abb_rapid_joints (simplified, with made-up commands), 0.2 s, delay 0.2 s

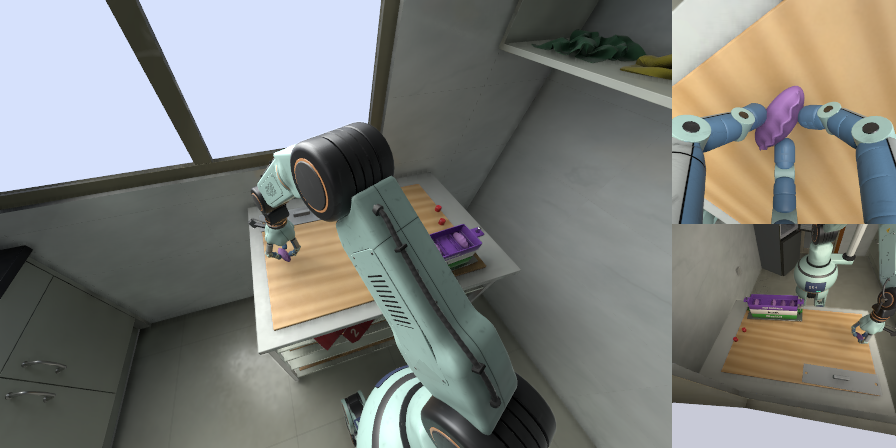R joints -21 43 88 -2 44 87, 517 207 896, -1 2 -100, 43 -90 -2, 27, tips 0 -24 147, 18 11 145, -16 10 146. Torso joints 302. Base. Camera 44 186 1551, 62 -21 -76, -32 -95 0
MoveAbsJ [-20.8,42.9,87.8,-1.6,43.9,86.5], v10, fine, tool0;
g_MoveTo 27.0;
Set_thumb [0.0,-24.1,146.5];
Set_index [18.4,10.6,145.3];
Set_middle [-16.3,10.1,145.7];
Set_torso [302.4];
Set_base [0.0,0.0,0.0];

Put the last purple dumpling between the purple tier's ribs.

MoveAbsJ [-13.9,32.7,99.3,-2.3,43.0,83.8], v300, fine, tool0;
g_MoveTo 11.5;
Set_thumb [0.0,-17.0,143.5];
Set_index [17.4,6.5,144.3];
Set_middle [-14.4,5.6,144.4];
Set_base [-0.1,-0.1,0.0];
